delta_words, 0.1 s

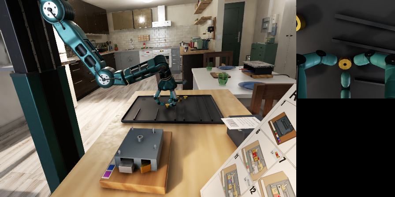R 83 338 846, 0 100 0, -48 0 -88, 37, tips 0 -27 136, 23 13 136, -23 13 136. Base. Camera 1154, -2 33 95, 100 7 0

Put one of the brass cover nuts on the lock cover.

R left 1 down 9 tipaway 0 close 1t500500500i500500500m500500500
